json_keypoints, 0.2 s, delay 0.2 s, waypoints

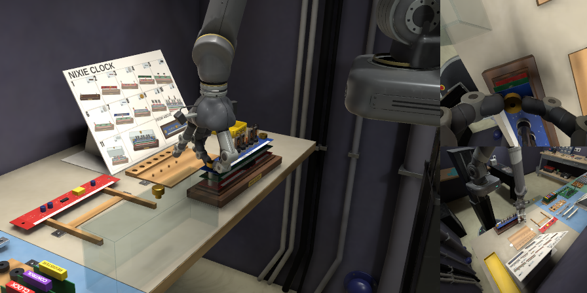R 451 104 90, 0 0 -100, 80 -60 0, 19, tips 0 -23 157, 30 112 168, 0 19 159, -30 113 167. Base. Camera 135 1078 541, 27 -89 -36, -95 -30 3
{"arm": {"points": [450.8, 103.8, 209.8, 435.1, 115.6, 89.8, 466.5, 92.2, 89.7], "thumb": [0.0, -23.4, 157.0], "index": [30.3, 111.9, 167.6], "middle": [0.0, 19.0, 158.9], "ring": [-30.3, 112.7, 166.8]}, "base": [0.0, 0.0, 0.000]}

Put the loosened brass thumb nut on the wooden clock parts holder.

{"arm": {"points": [450.2, 105.8, 211.8, 438.2, 102.8, 91.8, 462.2, 108.8, 91.8], "thumb": [0.0, -20.0, 155.5], "index": [30.3, 108.8, 169.8], "middle": [0.0, 13.1, 156.7], "ring": [-30.3, 103.7, 172.7]}, "base": [0.0, 0.0, 0.001]}
